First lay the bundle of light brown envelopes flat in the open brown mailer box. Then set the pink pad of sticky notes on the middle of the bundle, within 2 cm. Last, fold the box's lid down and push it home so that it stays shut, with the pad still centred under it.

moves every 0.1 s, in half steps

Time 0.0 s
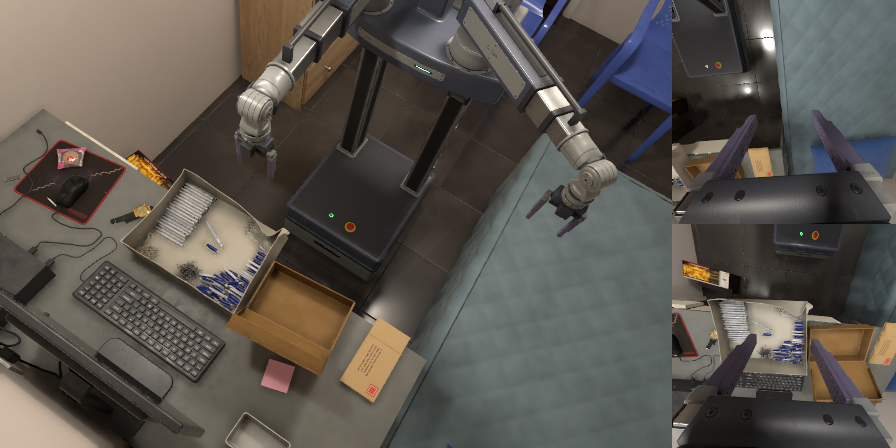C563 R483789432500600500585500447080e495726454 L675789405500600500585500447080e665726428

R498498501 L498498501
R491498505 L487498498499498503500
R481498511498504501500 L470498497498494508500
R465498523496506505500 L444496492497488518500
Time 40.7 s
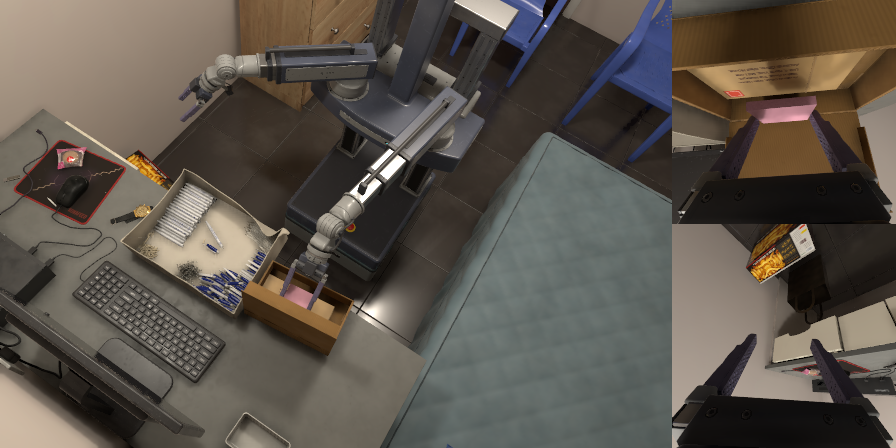C563 R413868536437577488519500402080e476819548 L515859365467563430590500457075e552819428

R500548500e497546499 L500548500e497546499
R500552500e497550499 L500554500e496550498
R500548500e500550500 L500550500e497550499
R500536500e503540501 L502538499e500540500
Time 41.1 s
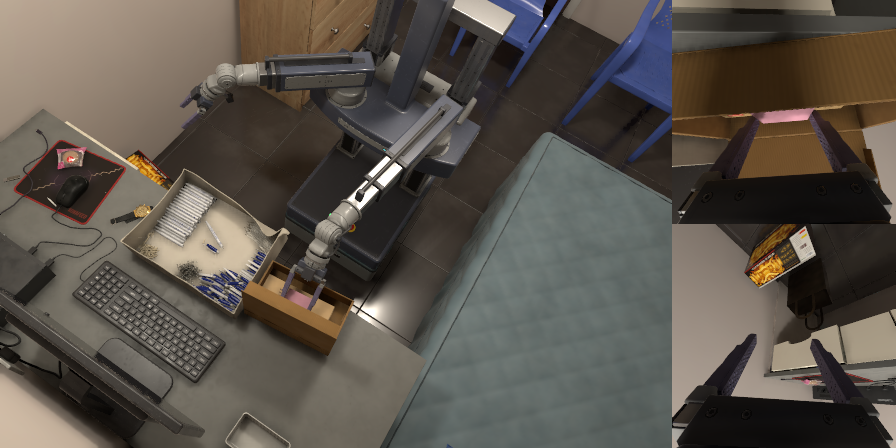C563 R412877535437577488519500402080e476829548 L515868365467564430590500457075e552829428

hold
hold
R502496499
hold
hold
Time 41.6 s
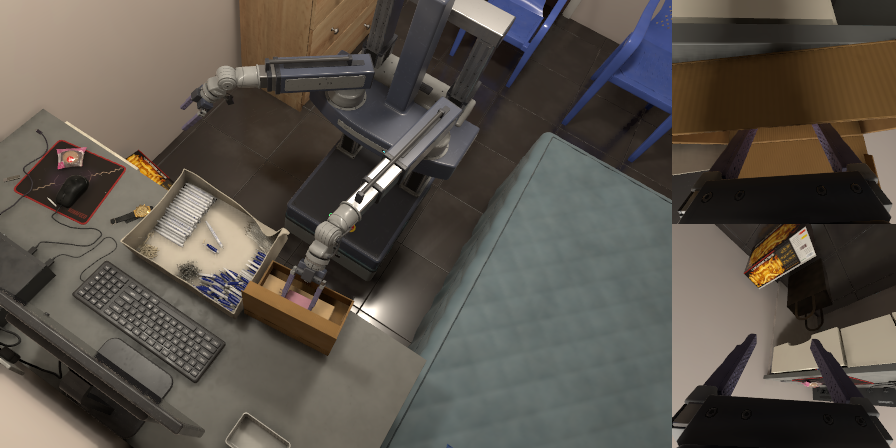C563 R412879535437577488519500402080e476831548 L515871365467563430590500457075e552831428

hold
L500500500500500500510
hold
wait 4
R500494500 L500494500
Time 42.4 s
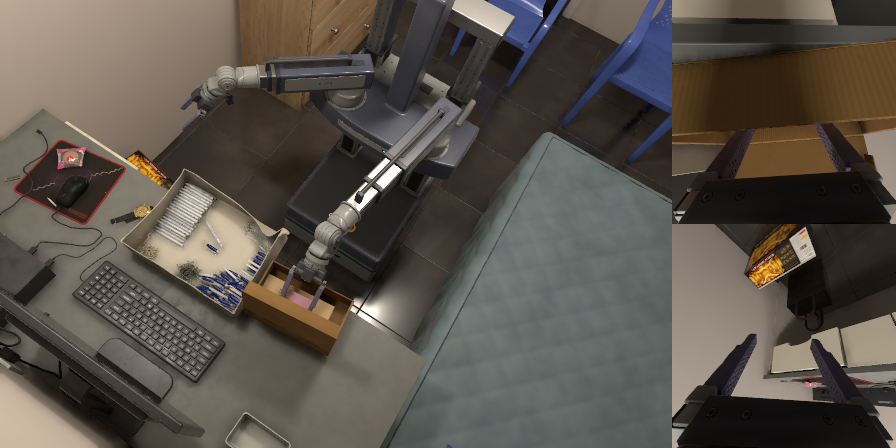C563 R412879535437577488519500402080e476831548 L515871365467564430590500457080e552831428

R500482500e500484500 L500482500e501484502
R501464502e501468502 L500464500e501468502
R503448501e505454501 L503448501e502454503
R502436499e508450502 L503438501e503450505
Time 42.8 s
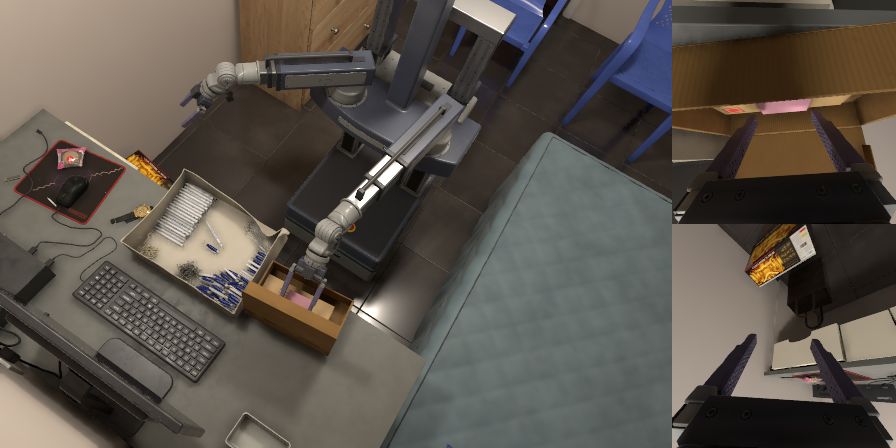C563 R412874536437577488519500402080e477826548 L515865365467563430590500457080e552826428

R502434499e507450500 L502436499e503450505
R500438500e505452501 L500440500e500452504
R500444500e500452500 L500444500e498452501
R500454500e493452500 L500456500e498452497
